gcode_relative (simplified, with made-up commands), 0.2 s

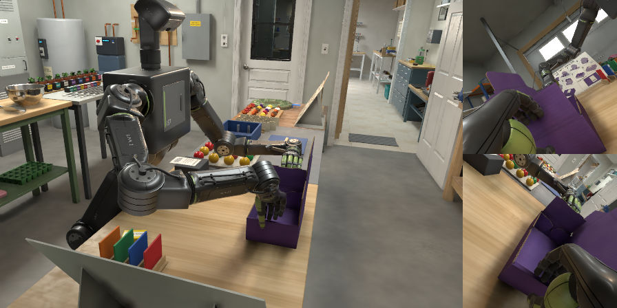R 444 -136 88, 1 7 -100, 3 100 7, 27, tips 15 25 124, 21 69 125, 4 65 123, -13 69 121, -28 71 109. L 455 161 99, 1 -76 -65, -9 65 -76, 50, tips 15 -15 124, 21 -78 126, 4 -82 125, -13 -79 122, -27 -81 109. Base. Camera 594 -1027 617, -26 90 -34, 96 29 3

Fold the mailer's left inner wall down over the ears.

T1 G91 G1 X0.0 Y0.0 Z0.0 A0.0 B0.0 C0.0 S34.7
T1 M100 (middle) -0.1 3.1 1.5
T2 G91 G1 X-0.3 Y-25.1 Z-1.8 A0.8 B-0.1 C0.0 S52.3
T2 M100 (thumb) -0.2 1.7 0.0
T2 M100 (index) 0.0 -1.7 0.0
T2 M100 (ring) 0.0 -1.7 0.0
T2 M100 (little) 0.0 -1.8 0.0
